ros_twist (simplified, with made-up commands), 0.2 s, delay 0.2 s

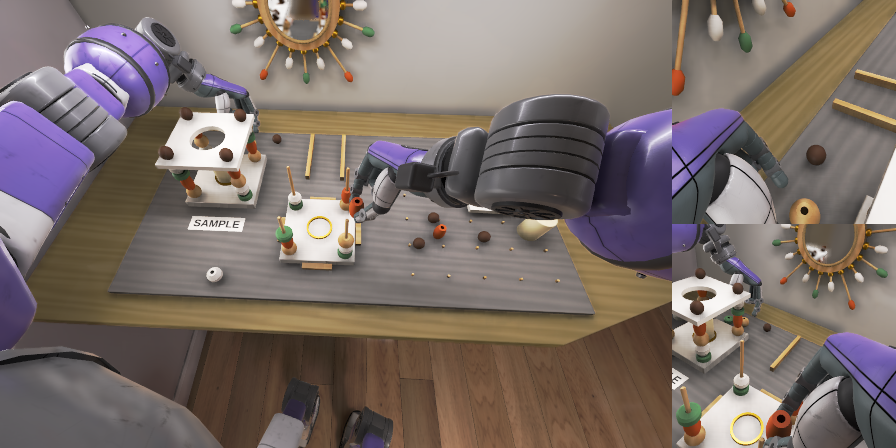R 361 68 179, -21 34 -91, 86 50 -1, 7, tips 15 31 124, 16 62 125, 7 44 62, -11 42 56. L 567 410 50, -29 -33 -90, -93 33 18, 23, tips 15 -21 124, 15 -74 125, 6 -43 74, -10 -40 66. Base. Head 20 59. Camera 145 23 493, 48 18 -86, 34 -94 0

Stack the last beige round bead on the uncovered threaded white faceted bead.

right_twist: {linear: {x: -0.002, y: 0.005, z: -0.022}, angular: {x: 0.00, y: 0.00, z: 0.00}}
right_gripper: {position: 0.000}
right_thumb: {thumb_x: 0.000, thumb_y: 0.000, thumb_z: 0.000}
right_index: {index_x: 0.000, index_y: 0.000, index_z: 0.000}
right_middle: {middle_x: 0.000, middle_y: 0.000, middle_z: 0.000}
right_ring: {ring_x: 0.000, ring_y: 0.000, ring_z: 0.000}
left_twist: {linear: {x: -0.011, y: -0.013, z: -0.025}, angular: {x: 0.00, y: 0.00, z: 0.00}}
left_gripper: {position: 0.016}
left_thumb: {thumb_x: 0.000, thumb_y: -0.010, thumb_z: 0.000}
left_index: {index_x: 0.000, index_y: 0.010, index_z: 0.000}
left_middle: {middle_x: 0.000, middle_y: 0.000, middle_z: 0.000}
left_ring: {ring_x: 0.000, ring_y: 0.000, ring_z: 0.000}
cmd_vel: {linear: {x: 0.000, y: 0.000}, angular: {z: 0.00}}
head: {pan: 0.00, tilt: 0.00}
